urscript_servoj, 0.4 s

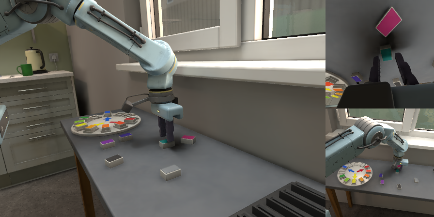R joints 43 66 9 61 -27 63 -46, 582 -417 35, 0 0 -100, -7 -100 0, 32. Torso joints 514. Camera 299 -921 245, 48 85 -24, 86 -51 -7
servoj([0.7422, 1.1477, 0.1525, 1.0680, -0.4711, 1.0975, -0.7976])
rq_move(141)
set_torso([0.514])

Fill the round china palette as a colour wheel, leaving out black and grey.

servoj([0.7433, 1.1719, 0.1511, 1.0582, -0.4676, 1.0803, -0.7931])
